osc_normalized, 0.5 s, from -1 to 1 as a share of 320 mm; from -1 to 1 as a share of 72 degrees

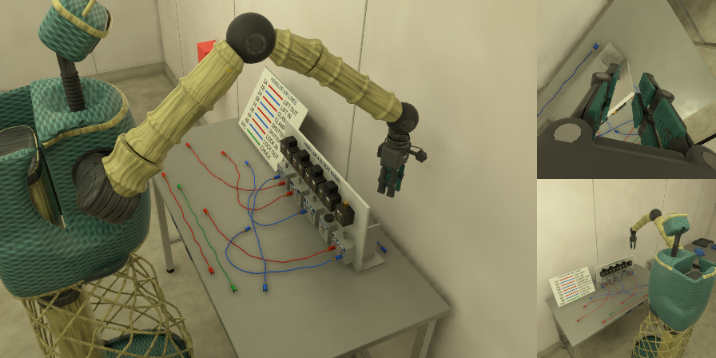R 848 -328 374, -3 -2 -100, -86 -51 4, 29. Base. Camera 36 -1336 1368, 31 73 -61, 92 -39 0

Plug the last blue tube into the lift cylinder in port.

[0.229, 0.279, -0.142, -0.007, 0.012, -0.360, 0.49, 0.000, 0.000, 0.000]
